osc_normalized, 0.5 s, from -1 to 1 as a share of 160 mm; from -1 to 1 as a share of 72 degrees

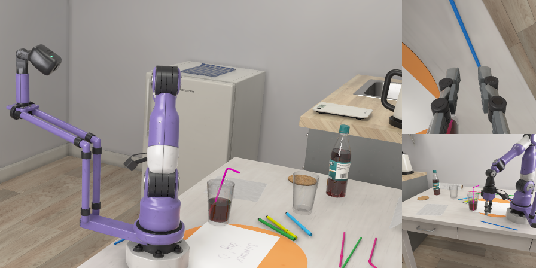R 188 100 74, -1 -2 -100, 50 86 -2, 20. Camera -1117 -572 675, 88 38 -27, 41 -91 7

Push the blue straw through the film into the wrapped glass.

[-0.115, 0.058, -0.116, 0.014, -0.011, 0.236, 0.53]
